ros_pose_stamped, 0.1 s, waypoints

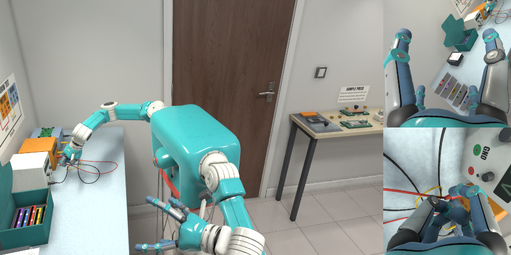R 498 -354 75, 40 -28 -87, 42 -79 45, 0, tips 0 19 94, 12 0 120, 0 14 120, 20 0 70. L 341 473 395, 58 -80 -15, -79 -60 13, 126, tips 0 73 123, 73 0 123, 0 -73 123, -73 0 123. Base. Camera 513 950 914, -41 -78 -46, -89 45 4
right_pose: {position: {x: 0.4985, y: -0.3545, z: 0.0753}, orientation: {x: 0.932, y: 0.259, z: 0.162, w: 0.196}}
right_gripper: {position: 0.0000}
right_thumb: {thumb_x: 0.0000, thumb_y: 0.0189, thumb_z: 0.0941}
right_index: {index_x: 0.0123, index_y: 0.0000, index_z: 0.1202}
right_middle: {middle_x: 0.0000, middle_y: 0.0144, middle_z: 0.1205}
right_ring: {ring_x: 0.0196, ring_y: 0.0000, ring_z: 0.0702}
left_pose: {position: {x: 0.3409, y: 0.4726, z: 0.3945}, orientation: {x: 0.697, y: -0.298, z: 0.561, w: 0.333}}
left_gripper: {position: 0.1261}
left_thumb: {thumb_x: 0.0000, thumb_y: 0.0727, thumb_z: 0.1231}
left_index: {index_x: 0.0728, index_y: 0.0000, index_z: 0.1231}
left_middle: {middle_x: 0.0000, middle_y: -0.0728, middle_z: 0.1231}
left_ring: {ring_x: -0.0728, ring_y: 0.0000, ring_z: 0.1231}
base: {forward: 0.0000, left: 0.0000, turn_left: 0.000}

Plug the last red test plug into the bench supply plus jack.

right_pose: {position: {x: 0.4984, y: -0.3546, z: 0.0753}, orientation: {x: 0.932, y: 0.261, z: 0.161, w: 0.195}}
right_gripper: {position: 0.0004}
right_thumb: {thumb_x: 0.0000, thumb_y: 0.0238, thumb_z: 0.0865}
right_index: {index_x: -0.0079, index_y: 0.0000, index_z: 0.1062}
right_middle: {middle_x: 0.0000, middle_y: -0.0064, middle_z: 0.1066}
right_ring: {ring_x: 0.0173, ring_y: 0.0000, ring_z: 0.0795}
left_pose: {position: {x: 0.3404, y: 0.4725, z: 0.3947}, orientation: {x: 0.697, y: -0.298, z: 0.562, w: 0.333}}
base: {forward: -0.0004, left: 0.0000, turn_left: 0.000}
